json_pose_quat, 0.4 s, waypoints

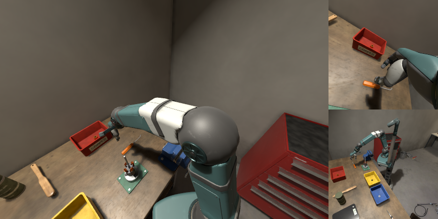R 434 399 1084, -11 8 -99, 83 56 -5, 20, tips 15 22 124, 15 71 125, 7 44 74. Base. Camera 25 164 1597, 77 -8 -64, -10 -99 0
{"arm": {"position": [0.434, 0.399, 1.084], "rotation": [0.069, -0.470, -0.880, -0.010], "gripper": 0.020, "thumb": [0.015, 0.022, 0.124], "index": [0.015, 0.071, 0.125], "middle": [0.007, 0.044, 0.074]}, "base": [0.000, 0.000, 0.000]}

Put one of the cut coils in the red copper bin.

{"arm": {"position": [0.313, 0.303, 1.058], "rotation": [0.047, -0.403, -0.913, 0.039], "middle": [0.007, 0.044, 0.075]}}
